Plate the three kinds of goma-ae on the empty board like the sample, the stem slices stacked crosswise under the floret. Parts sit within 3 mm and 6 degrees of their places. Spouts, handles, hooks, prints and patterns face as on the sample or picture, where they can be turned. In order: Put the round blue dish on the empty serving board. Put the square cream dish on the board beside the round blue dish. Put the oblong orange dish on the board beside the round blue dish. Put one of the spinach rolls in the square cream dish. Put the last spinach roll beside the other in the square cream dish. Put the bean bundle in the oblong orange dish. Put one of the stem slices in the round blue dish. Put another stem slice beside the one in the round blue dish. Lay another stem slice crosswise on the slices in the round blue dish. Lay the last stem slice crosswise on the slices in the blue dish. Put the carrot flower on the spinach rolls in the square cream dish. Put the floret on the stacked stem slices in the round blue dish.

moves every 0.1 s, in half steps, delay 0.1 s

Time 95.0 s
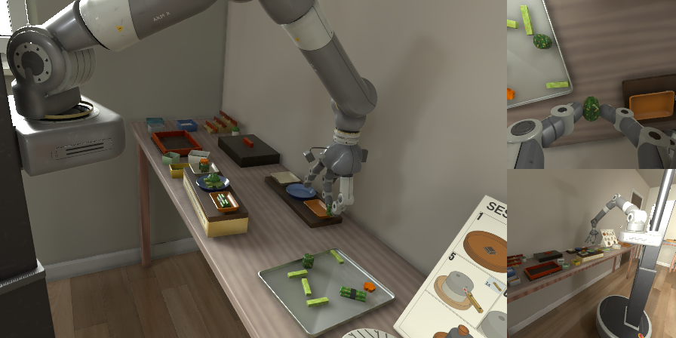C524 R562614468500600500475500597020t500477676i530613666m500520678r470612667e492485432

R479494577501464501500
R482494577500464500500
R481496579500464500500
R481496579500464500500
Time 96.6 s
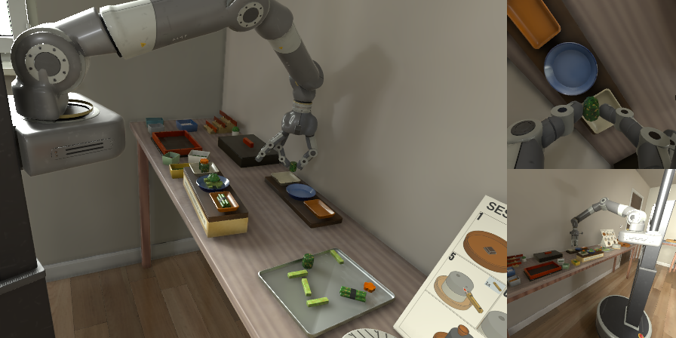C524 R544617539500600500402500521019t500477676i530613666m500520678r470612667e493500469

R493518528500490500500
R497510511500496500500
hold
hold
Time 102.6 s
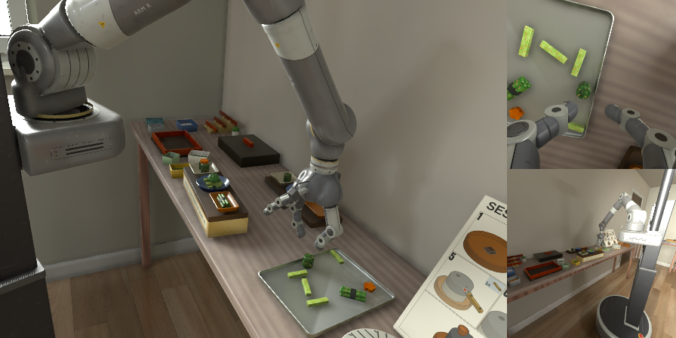C524 R546624440500600500437500578036t500469676i530624657m500528678r470625657e487480413

R499512487
hold
R500500500500500500500
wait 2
R500500500501500501500
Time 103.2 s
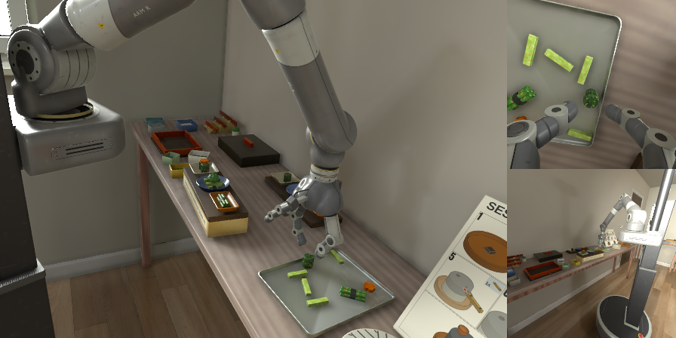C524 R546627438500600500438500579036t500469676i530624657m500528678r470625657e488482412

R501502499504500504500
R501504499508500506500
R501506499510498507500
R501518499507498504500
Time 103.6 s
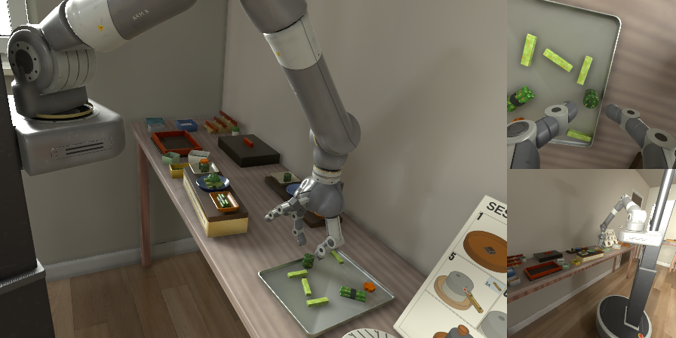C524 R546627437497600503439496579036t500469676i530624657m500528678r470625657e488484409

R499530501
R499532501
R500526500
R500518500
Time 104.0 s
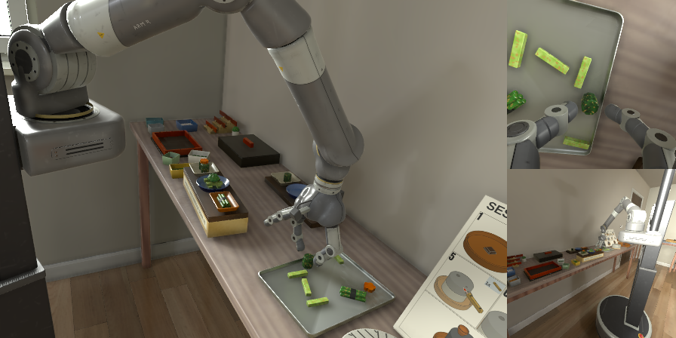C524 R546632437495600506438492578036t500469676i530624657m500528678r470625657e490489407

R500512500
R500506500
hold
hold
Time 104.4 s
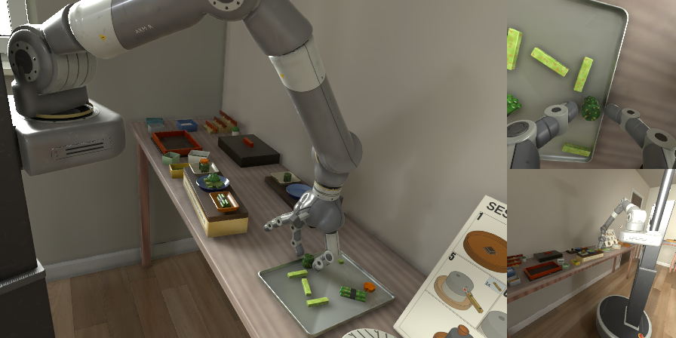C524 R546635437495600506438492578036t500469676i530624657m500528678r470625657e491491407

Rt500505500m500496500
Rm500495500
Rt500505500m500495500
Rt500505500m500495500
Rt500505500m500495500
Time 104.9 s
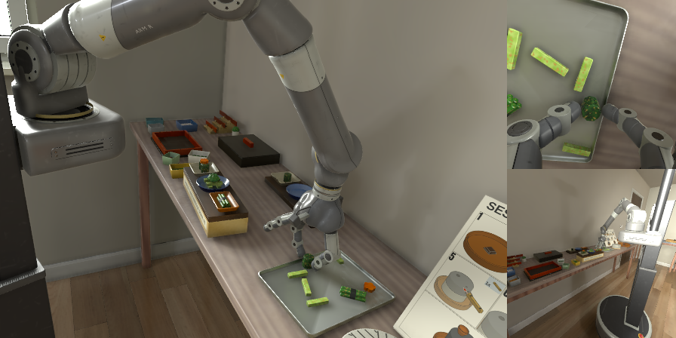C524 R546635437495600506438492578027t500474676i530624657m500524678r470625657e491491407

Rt500505500m500495500
Rt500501500m500499500
Rt500502499i500498502m500496498r500498502
Ri500495505r500496504
R500494500t500504499i500494505m500494498r500495504
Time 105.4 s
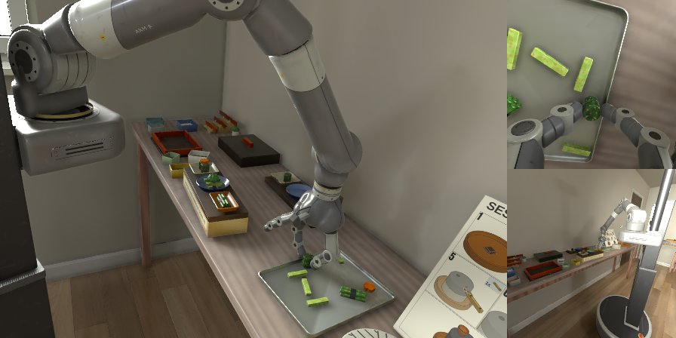C524 R546635437495600506438492578022t500476676i530624657m500522678r470625657e491491407

R500486500i500493506m500495499r500496504
R500478500i500497503m500496499r500497503
R500472500i500496503r500495504
R500468500i500499501r500497502
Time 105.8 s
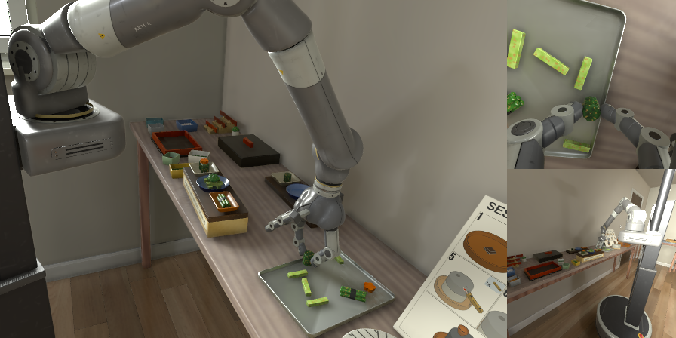C524 R546633437495600506438492578020t500477676i530618663m500521678r470620661e490489407

R500468500i500501499r500499500
R500478500
hold
hold
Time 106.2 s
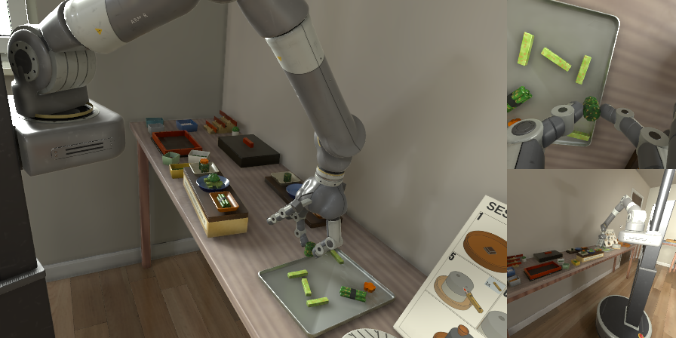C524 R546627437495600506438492578020t500478676i530615665m500520678r470612667e488485407

R500490511501498501500e497498497
R498478527501494501500e496492504
R496470551500488500500e499486523
R496468578500482500500e503484538
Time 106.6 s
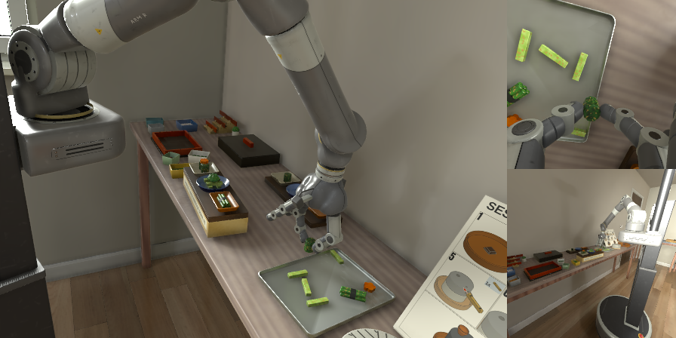C524 R546624440495600507436491577019t500478676i530615665m500520678r470612667e487484407

R494470593499476501500e507488546
R495472600499474501500
R495476603500474500500
R494480605500474500500
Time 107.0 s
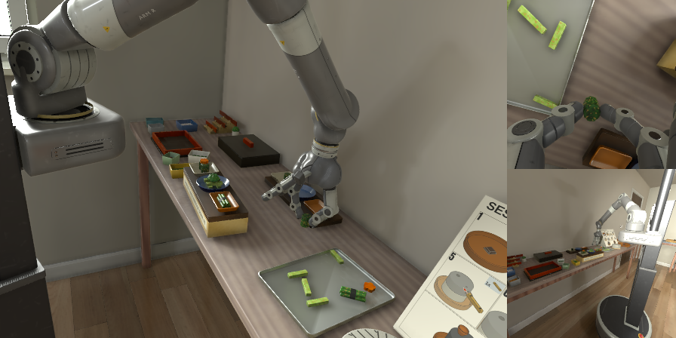C524 R545618459493600505425492565019t500478676i530615665m500520678r470612667e489482416

R494484605500472500500
R494486605500472500500
R494490605501472499500
R492492606501470499500
